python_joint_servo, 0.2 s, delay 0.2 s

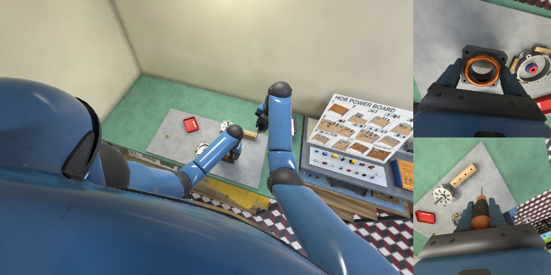R joints -21 36 73 0 -109 -140, 600 -20 241, -1 0 -100, -34 -94 0, 30. L joints -19 10 82 0 -92 25, 480 80 71, 0 0 -100, -11 99 0, 80. Torso joints 803. Base. Head 25 60. Camera 91 28 912, 45 21 -87, 43 -90 0
right.servo_j([-0.360, 0.633, 1.268, 0.000, -1.907, -2.439])
right.gripper.move(0.030)
left.servo_j([-0.327, 0.182, 1.433, -0.001, -1.610, 0.433])
left.gripper.move(0.080)
torso.move(0.803)
base.move(0.000, 0.000, 0.000)
head.move(0.441, 1.053)

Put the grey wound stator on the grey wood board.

right.servo_j([-0.361, 0.631, 1.274, 0.001, -1.910, -2.439])
right.gripper.move(0.024)
left.servo_j([-0.329, 0.187, 1.357, 0.000, -1.537, 0.437])
left.gripper.move(0.067)
head.move(0.438, 1.053)
